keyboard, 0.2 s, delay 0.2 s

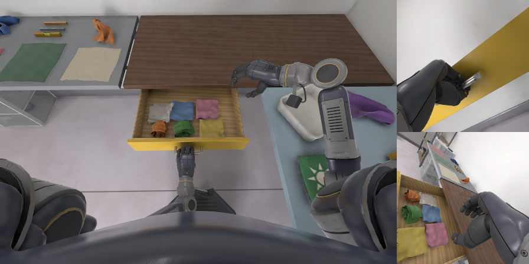R 149 431 387, -33 92 21, -78 -39 49, 50, tips 15 14 124, 21 79 125, 4 80 125, -13 80 122, -28 82 109. L -36 711 266, 0 55 84, -1 84 -55, 0, tips 14 -43 123, 22 -48 125, 4 -48 122, -12 -46 120, -27 -55 108. Base. Head 0 63. Camera 1413, 0 89 45, 100 0 0

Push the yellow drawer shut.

R> x1 L> thumb 0 0 -1 B 9 0 0.0
